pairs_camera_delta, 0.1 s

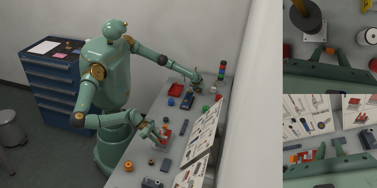R 100 264 1329, 71 69 15, -37 55 -75, 29. L 470 -29 1942, 28 50 82, 84 29 -46, 48. Base. Camera 1157, -4 -81 -59

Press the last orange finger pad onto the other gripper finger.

L: position x=+0 y=+1 z=+0 rotation rx=-0.1 ry=+0.0 rz=+0.0 | base forward=+0 left=+0 turn_left=+0.0
